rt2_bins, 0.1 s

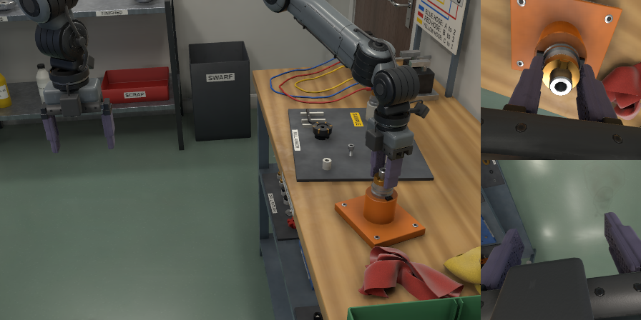R 531 -64 253, 0 0 -100, 0 -100 0, 94. L 538 542 123, 0 0 -100, 96 28 0, 39. Base. Camera 1476 160 764, -85 7 -52, 10 99 -3

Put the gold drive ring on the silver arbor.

0 128 128 128 128 128 128 0 128 128 128 128 128 128 108 128 128 128
